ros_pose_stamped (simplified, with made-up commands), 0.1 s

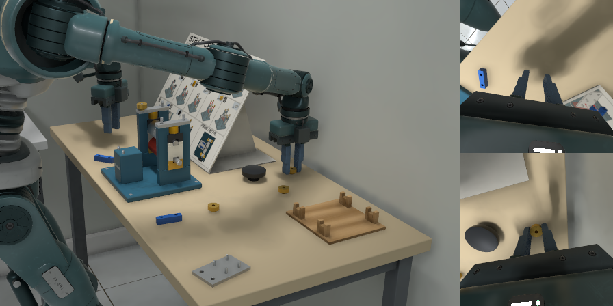R 593 -191 15, 0 0 -100, 100 0 0, 22. L 275 206 49, -1 0 -100, 77 64 -1, 30. Base. Camera -207 -1340 576, 45 82 -35, 88 -48 1
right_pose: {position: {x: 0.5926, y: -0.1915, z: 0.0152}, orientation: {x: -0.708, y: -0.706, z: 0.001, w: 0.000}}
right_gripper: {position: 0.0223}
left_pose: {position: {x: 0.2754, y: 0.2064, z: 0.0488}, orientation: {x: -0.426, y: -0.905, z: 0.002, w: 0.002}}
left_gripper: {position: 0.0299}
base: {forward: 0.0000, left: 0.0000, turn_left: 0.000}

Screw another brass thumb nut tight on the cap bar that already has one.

right_pose: {position: {x: 0.5926, y: -0.1915, z: 0.0172}, orientation: {x: -0.708, y: -0.706, z: 0.001, w: 0.000}}
right_gripper: {position: 0.0152}
left_pose: {position: {x: 0.2756, y: 0.2067, z: 0.0488}, orientation: {x: -0.426, y: -0.905, z: 0.002, w: 0.002}}
base: {forward: -0.0001, left: 0.0000, turn_left: 0.000}
